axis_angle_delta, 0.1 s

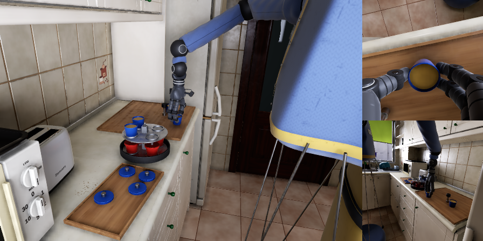R 661 -430 956, 0 0 -100, 6 100 0, 42, tips 0 -32 177, 15 32 178, -15 33 178. Base. Camera 156 759 1462, 35 -86 -38, -92 -39 4

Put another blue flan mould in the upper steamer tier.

position: -0.2 1.4 3.5; rotation: 0.21 0.05 -0.98 0.3; gripper: 2.7; thumb: 0.0 1.2 -0.4; index: 0.0 -1.0 -0.2; middle: 0.0 -1.0 -0.2
base: 0.0 0.0 0.0
